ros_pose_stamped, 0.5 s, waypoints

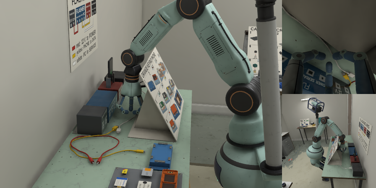R 405 -167 829, 2 -2 -100, -12 99 -2, 21, tips 0 -18 133, 16 9 133, -16 10 133. Base. Camera 179 1260 1472, 12 -93 -36, -99 -14 2
pose: {position: {x: 0.4050, y: -0.1673, z: 0.8288}, orientation: {x: -0.062, y: 0.998, z: -0.009, w: 0.012}}
gripper: {position: 0.0209}
thumb: {thumb_x: 0.0000, thumb_y: -0.0180, thumb_z: 0.1325}
index: {index_x: 0.0162, index_y: 0.0093, index_z: 0.1327}
middle: {middle_x: -0.0160, middle_y: 0.0096, middle_z: 0.1329}
base: {forward: 0.0000, left: 0.0000, turn_left: 0.000}

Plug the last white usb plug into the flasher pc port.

pose: {position: {x: 0.4240, y: -0.1325, z: 0.8014}, orientation: {x: 0.074, y: 0.997, z: -0.002, w: 0.018}}
thumb: {thumb_x: 0.0000, thumb_y: -0.0181, thumb_z: 0.1325}
index: {index_x: 0.0160, index_y: 0.0093, index_z: 0.1328}
middle: {middle_x: -0.0165, middle_y: 0.0090, middle_z: 0.1333}
